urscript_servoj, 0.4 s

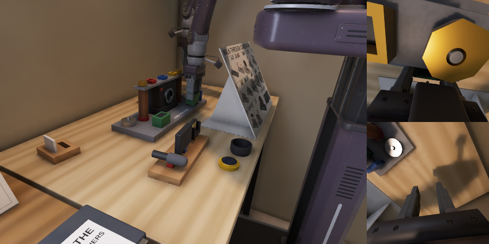R joints 17 37 45 67 -1 31 105, 471 -317 150, 0 -1 -100, 86 -51 0, 36. L joints -46 61 27 69 -1 23 42, 367 -127 62, 1 0 -100, -8 -100 0, 55. Torso joints 825. Base. Camera 86 725 331, 32 -86 -40, -93 -37 5
servoj([0.2951, 0.6404, 0.7809, 1.1751, -0.0192, 0.5410, 1.8312]) # right
rq_move(158) # right
servoj([-0.8027, 1.0585, 0.4731, 1.2025, -0.0173, 0.4028, 0.7347]) # left
rq_move(106) # left
set_torso([0.825])
set_base([0.000, 0.000, 0.0000])

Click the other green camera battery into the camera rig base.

servoj([-0.8033, 1.0914, 0.4698, 1.1787, -0.0199, 0.3983, 0.7285]) # left
rq_move(133) # left
set_base([0.000, 0.000, -0.0001])
